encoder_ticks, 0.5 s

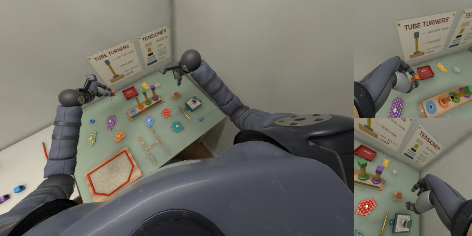R joints 28 25 -27 114 17 -94 33, 540 -175 1013, 0 0 -100, 100 0 0, 20, tips 15 23 124, 15 71 126, 6 43 74, -10 40 66, -22 39 59. L joints 22 27 -20 100 30 -64 51, 609 181 977, 15 -50 -85, -96 -29 0, 4, tips 16 -33 124, 16 -60 126, 7 -44 65, -10 -42 58, -21 -41 53. Torso joints 810. Base. Camera 108 -20 1499, 41 -15 -90, -33 -94 0
2361,2329,1742,3348,2242,981,2426,20,15,23,124,15,71,126,6,43,74,-10,40,66,-22,39,59,2303,2359,1818,3184,2384,1325,2634,4,16,-33,124,16,-60,126,7,-44,65,-10,-42,58,-21,-41,53,810,0,0,2048

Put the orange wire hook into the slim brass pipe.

2361,2329,1742,3348,2241,981,2426,20,16,22,124,15,71,126,6,44,74,-10,40,66,-21,39,59,2218,2313,1874,3285,2454,1424,2705,0,16,-39,122,17,-53,124,7,-44,66,-10,-42,59,-21,-41,53,810,0,0,2048
